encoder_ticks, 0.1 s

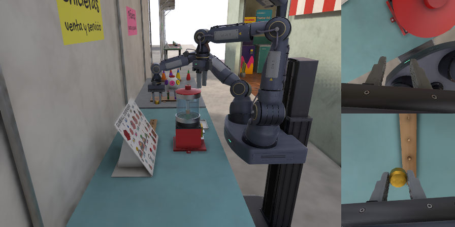R joints 28 45 32 66 -44 76 -82, 574 -351 183, 0 0 -100, 100 -1 0, 31. L joints -93 24 -65 94 5 85 -8, 329 30 383, 0 -1 -100, -58 -81 1, 42. Torso joints 500. Base. Camera 484 1148 641, 0 -94 -34, -100 1 -2
2365,2560,2413,2800,1550,2916,1117,31,989,2322,1310,3114,2103,3019,1958,42,500,0,0,2048

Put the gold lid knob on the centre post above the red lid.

2349,2496,2441,2857,1572,2949,1089,0,880,2196,1249,3228,2000,2987,2017,42,500,0,0,2048
